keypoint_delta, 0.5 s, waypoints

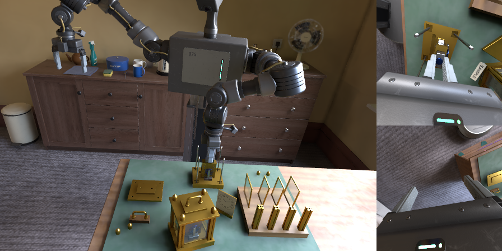R -480 358 1060, 0 100 0, 98 0 -19, 110. L 135 631 837, 0 100 0, 0 0 -100, 17. Base. Camera 765, 3 50 87, 100 -7 0

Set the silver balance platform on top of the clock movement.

R500500500 L501506500500500517500500484 B500500500
